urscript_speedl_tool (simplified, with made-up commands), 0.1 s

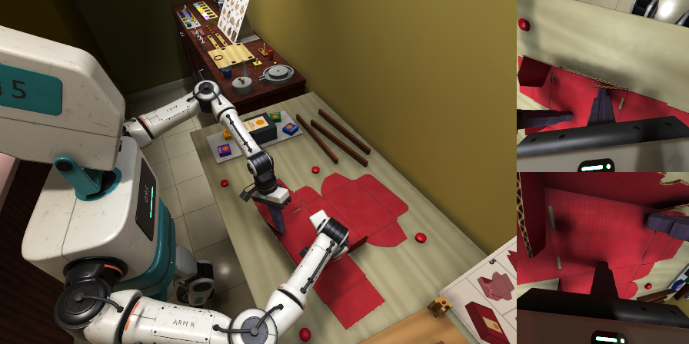R 125 857 481, 4 87 48, -45 -41 79, 0. L -13 849 508, 19 93 -30, -75 34 57, 0. Base. Camera 874, -8 74 67, 99 11 0

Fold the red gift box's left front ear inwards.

right: speedl(in_tool([0.000, 0.000, 0.000, 0.00, 0.00, 0.00]), a=5)
right: rq_move(255)
left: speedl(in_tool([-0.206, 0.057, -0.056, 0.00, 0.00, 0.00]), a=5)
left: rq_move(255)
set_base([0.000, 0.000, 0.00])
